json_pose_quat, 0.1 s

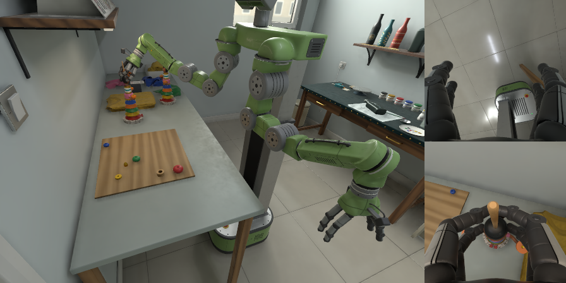R 620 -489 290, 65 21 -73, 30 -95 0, 0, tips 18 -10 141, 18 4 140, -18 25 146, -18 -24 146. L 29 659 124, -2 19 -98, 93 -36 -9, 126, tips 18 74 147, 18 -74 147, -18 -74 147, -18 74 147. Base. Camera 556 833 664, -31 -77 -56, -94 35 4
{"right": {"position": [0.620, -0.489, 0.290], "rotation": [0.056, -0.919, -0.144, -0.362], "gripper": 0.000, "thumb": [0.018, -0.010, 0.141], "index": [0.018, 0.004, 0.140], "middle": [-0.018, 0.025, 0.146], "ring": [-0.018, -0.024, 0.146]}, "left": {"position": [0.029, 0.659, 0.124], "rotation": [0.084, -0.822, -0.562, -0.043], "gripper": 0.126, "thumb": [0.018, 0.074, 0.147], "index": [0.018, -0.074, 0.147], "middle": [-0.018, -0.074, 0.147], "ring": [-0.018, 0.074, 0.147]}, "base": [0.000, 0.000, 0.000]}

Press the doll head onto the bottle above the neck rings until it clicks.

{"right": {"position": [0.620, -0.489, 0.286], "rotation": [0.056, -0.919, -0.143, -0.362], "thumb": [0.018, -0.009, 0.141], "index": [0.018, 0.003, 0.139], "middle": [-0.018, 0.001, 0.138], "ring": [-0.018, -0.002, 0.137]}}
